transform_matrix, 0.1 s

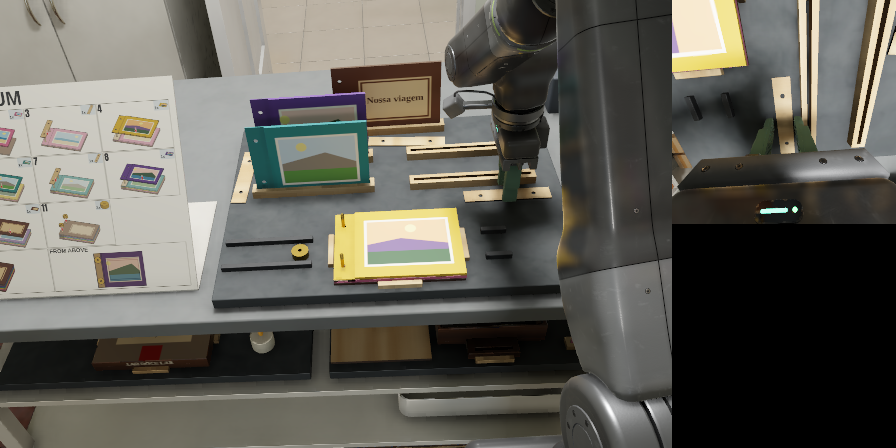R 557 1 924, 0 0 -100, 100 -3 0, 29. Base. Camera -198 222 1586, 72 4 -69, -2 -100 -8
matrix: 0.032 0.999 -0.003 0.557 1.000 -0.032 -0.001 0.001 -0.001 -0.003 -1.000 0.924; gripper: 0.029
base: 0.000 0.000 0.000

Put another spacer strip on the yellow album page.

matrix: 0.032 0.999 -0.002 0.557 0.999 -0.032 0.000 0.000 0.000 -0.002 -1.000 0.917
